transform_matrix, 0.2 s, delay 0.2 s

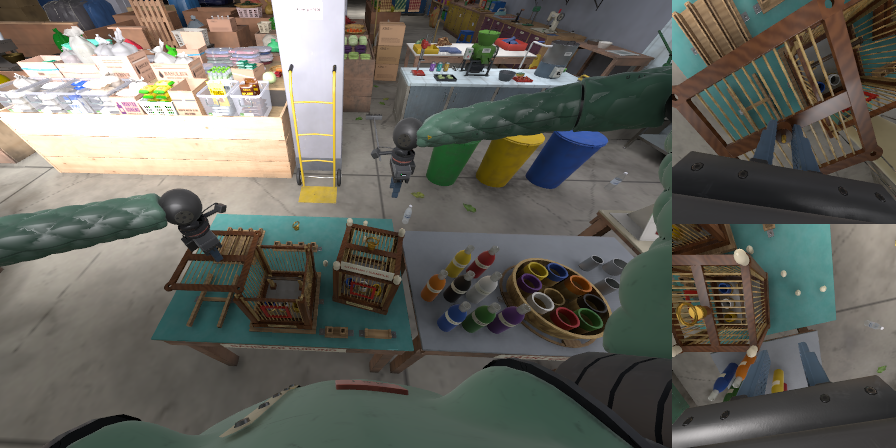R 731 -290 1151, 0 0 -100, 99 -15 0, 40. L 566 316 1089, 0 0 -100, -76 -65 0, 21. Base. Head -7 49. Camera 141 -8 1679, 65 -8 -76, -12 -99 0
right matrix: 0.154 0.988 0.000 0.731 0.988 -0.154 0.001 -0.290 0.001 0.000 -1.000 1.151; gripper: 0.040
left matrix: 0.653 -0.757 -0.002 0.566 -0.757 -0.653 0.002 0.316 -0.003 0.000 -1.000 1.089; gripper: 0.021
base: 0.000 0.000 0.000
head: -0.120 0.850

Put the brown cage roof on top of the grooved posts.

right matrix: 0.154 0.988 0.000 0.731 0.988 -0.154 0.003 -0.290 0.003 0.000 -1.000 1.151
left matrix: 0.652 -0.758 -0.003 0.552 -0.758 -0.652 -0.002 0.206 -0.001 0.003 -1.000 1.077; gripper: 0.000
head: -0.117 0.849
